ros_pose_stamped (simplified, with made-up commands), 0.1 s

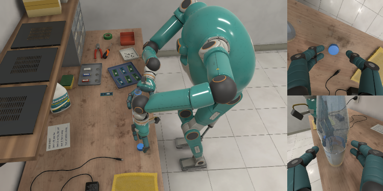R 412 319 100, 36 83 -43, 92 -40 1, 83, tips 0 -52 146, 12 48 147, -12 48 147. L 417 480 40, 3 3 -100, -31 95 2, 56, tips 0 37 146, 12 -35 146, -12 -37 146. Camera 446 1161 965, -5 -73 -68, -100 8 -2
right_pose: {position: {x: 0.4116, y: 0.3192, z: 0.1000}, orientation: {x: -0.705, y: -0.466, z: -0.447, w: 0.292}}
right_gripper: {position: 0.0830}
right_thumb: {thumb_x: 0.0000, thumb_y: -0.0519, thumb_z: 0.1458}
right_index: {index_x: 0.0115, index_y: 0.0484, index_z: 0.1470}
right_middle: {middle_x: -0.0115, middle_y: 0.0481, middle_z: 0.1472}
left_pose: {position: {x: 0.4173, y: 0.4796, z: 0.0395}, orientation: {x: -0.158, y: 0.987, z: 0.012, w: 0.016}}
left_gripper: {position: 0.0560}
left_thumb: {thumb_x: 0.0000, thumb_y: 0.0369, thumb_z: 0.1456}
left_index: {index_x: 0.0115, index_y: -0.0351, index_z: 0.1462}
left_middle: {middle_x: -0.0115, middle_y: -0.0374, middle_z: 0.1464}

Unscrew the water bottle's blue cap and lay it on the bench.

right_pose: {position: {x: 0.4068, y: 0.3079, z: 0.1022}, orientation: {x: -0.706, y: -0.466, z: -0.447, w: 0.292}}
right_gripper: {position: 0.1100}
right_thumb: {thumb_x: 0.0000, thumb_y: -0.0640, thumb_z: 0.1456}
right_index: {index_x: 0.0115, index_y: 0.0626, index_z: 0.1467}
right_middle: {middle_x: -0.0115, middle_y: 0.0626, middle_z: 0.1469}
left_pose: {position: {x: 0.4155, y: 0.4827, z: 0.0586}, orientation: {x: -0.158, y: 0.985, z: 0.033, w: 0.062}}
left_gripper: {position: 0.0748}
left_thumb: {thumb_x: 0.0000, thumb_y: 0.0469, thumb_z: 0.1454}
left_index: {index_x: 0.0115, index_y: -0.0453, index_z: 0.1461}
left_middle: {middle_x: -0.0115, middle_y: -0.0457, middle_z: 0.1461}
